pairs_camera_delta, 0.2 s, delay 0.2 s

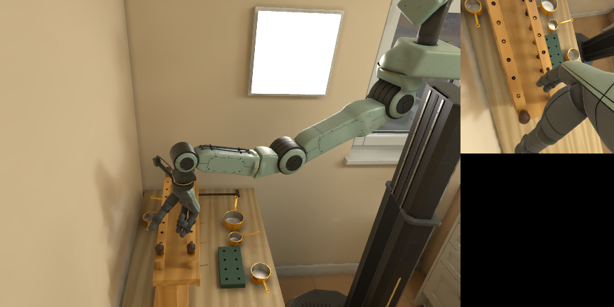R -197 237 1060, -50 87 0, 50 29 81, 115, tips 19 -13 147, 31 125 149, 8 125 150, -13 48 80. Base. Camera 1147, 5 -86 -51

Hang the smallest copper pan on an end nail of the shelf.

position x=-3 y=-27 z=+29 rotation rx=-1.9 ry=-12.9 rz=-6.6 grip=-24 thumb thumb_x=+0 thumb_y=+17 thumb_z=+1 index index_x=+0 index_y=-15 index_z=+1 middle middle_x=+0 middle_y=-12 middle_z=+0 ring ring_x=+0 ring_y=+0 ring_z=+0 | base forward=+0 left=+0 turn_left=+0.0
